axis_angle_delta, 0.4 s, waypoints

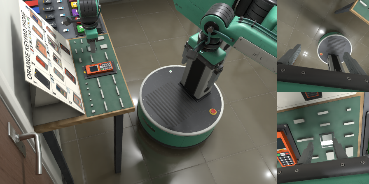R 518 -221 35, 0 0 -100, -35 -94 0, 49. L 398 269 252, 0 0 -100, 0 -100 0, 110. Base. Camera 929 568 893, -40 -43 -81, -79 61 7

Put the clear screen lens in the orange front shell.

right position: -0.5 -1.3 -1.6; rotation: -0.68 0.73 -0.05 0.3
left position: 0.0 0.0 -0.1
